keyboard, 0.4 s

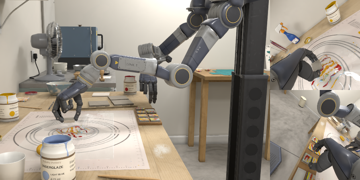R 75 270 1328, 0 100 0, 4 0 -100, 46, tips 15 16 125, 24 77 126, 6 78 126, -10 40 66, -21 39 60. L -236 287 1064, 0 100 0, 97 0 24, 33, tips 15 -24 124, 24 -72 125, 7 -72 125, -10 -42 56, -22 -42 51. Base. Camera 1206, 0 17 99, 100 0 0

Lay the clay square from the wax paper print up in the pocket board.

R> a8 r37 w7 k5 e1 l1 z3 thumb 0 -1 0 index 0 1 0 L> d11 r32 w18 i6 q1 l1 x15
